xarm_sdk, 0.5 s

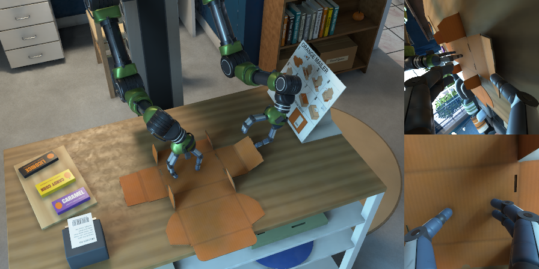R 670 -86 21, 21 -2 -98, 1 -100 3, 71, tips 0 -45 145, 12 42 147, -12 45 147. L 651 185 84, 9 -85 -51, 37 51 -78, 67, tips 0 43 146, 12 -41 147, -12 -41 147. Base. Camera 1705 -361 1241, -68 22 -70, 33 94 -2
right.set_servo_cartesian([670.1, -85.6, 21.2, 178.4, -11.9, 1.1])
right.set_gripper_position(480)
right.move_thumb(0.0, -44.7, 145.4)
right.move_index(11.5, 42.2, 146.6)
right.move_middle(-11.5, 44.9, 146.7)
left.set_servo_cartesian([650.5, 184.8, 84.2, -123.5, 21.5, 172.6])
left.set_gripper_position(451)
left.move_thumb(0.0, 43.5, 145.6)
left.move_index(11.5, -40.6, 146.6)
left.move_middle(-11.5, -40.6, 146.8)
base.move(0.0, 0.0, 0.0)

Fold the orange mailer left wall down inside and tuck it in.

right.set_servo_cartesian([669.5, -86.0, 9.3, 180.1, -11.8, 1.1])
right.set_gripper_position(461)
right.move_thumb(0.0, -44.6, 145.5)
right.move_index(11.5, 42.6, 146.6)
right.move_middle(-11.5, 41.0, 148.7)
left.set_servo_cartesian([651.5, 151.1, 104.2, -122.5, 21.4, 172.4])
left.set_gripper_position(408)
left.move_thumb(0.0, 36.7, 145.3)
left.move_index(11.5, -40.9, 146.7)
left.move_middle(-11.5, -40.9, 146.8)
base.move(0.0, -0.1, -0.1)
